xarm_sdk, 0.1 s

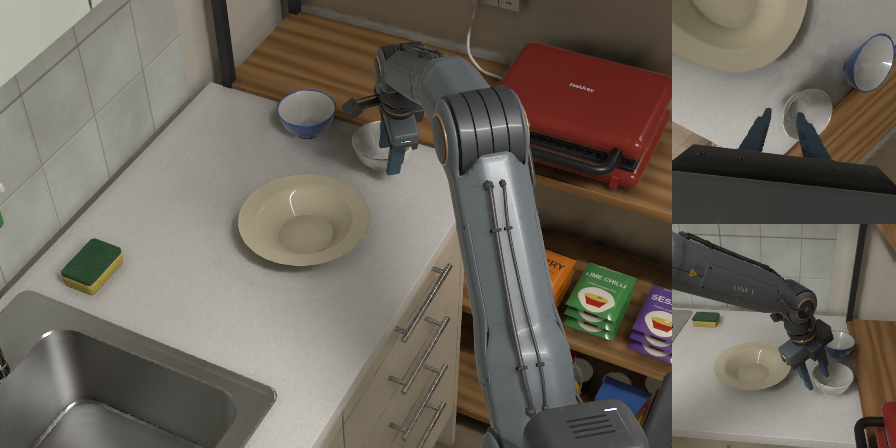R 537 -594 69, 21 -25 -95, 60 -73 33, 46. Camera -141 791 1389, 36 -62 -69, -88 -46 -4
arm.set_servo_cartesian([537.1, -594.4, 68.6, 161.0, -0.4, 39.8])
arm.set_gripper_position(307)

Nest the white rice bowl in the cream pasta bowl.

arm.set_servo_cartesian([539.8, -602.4, 51.4, 160.6, 0.0, 39.4])
